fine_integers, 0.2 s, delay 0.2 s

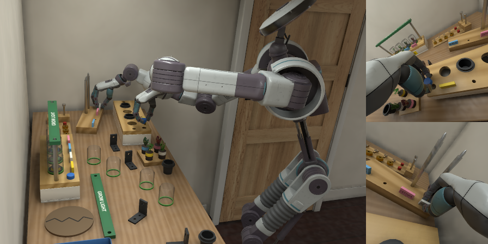R 973 -287 918, 21 4 -98, 96 20 21, 5, tips 21 45 153, 34 69 155, 9 71 154. L 670 -25 990, 1 0 -100, -78 -62 -1, 18, tips 22 -38 153, 34 -77 154, 9 -76 154. Base. Camera 327 1684 1732, 8 -92 -39, -99 -13 9
97328,-28712,91840,18863,23231,2493,463,2129,4510,15256,3394,6899,15482,926,7126,15420,66997,-2523,99031,-28252,13655,-62,1784,2180,-3847,15265,3378,-7741,15438,892,-7601,15402,0,0,0

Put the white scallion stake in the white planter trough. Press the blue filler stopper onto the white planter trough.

97342,-28717,91737,18863,23229,2487,0,2225,5309,15028,3286,6366,15299,883,6696,15258,66768,-2741,98233,-28260,13747,2,316,2251,-4758,15052,3274,-7150,15266,874,-7137,15232,-1,-19,0
